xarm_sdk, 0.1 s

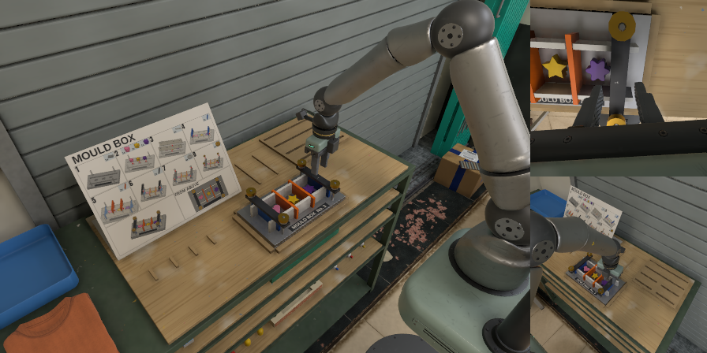R 533 32 126, 1 0 -100, 15 -99 0, 39. Camera -15 710 807, 59 -49 -64, -65 -76 0
arm.set_servo_cartesian([533.2, 32.2, 125.5, -180.0, -0.4, 8.8])
arm.set_gripper_position(298)

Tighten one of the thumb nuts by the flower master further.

arm.set_servo_cartesian([508.1, 32.0, 125.4, -180.2, 0.0, 36.9])
